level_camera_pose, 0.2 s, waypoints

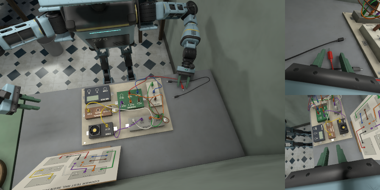R -471 636 235, 57 82 9, 16 0 -99, 25. L 272 907 474, -15 63 -77, -98 0 19, 46. Base. Camera 932, 0 91 40, 100 0 0
R382659309557582509516500401025 L568727369485563423402500519046 B500500500

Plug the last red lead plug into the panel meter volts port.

L568727369485563423402500519049
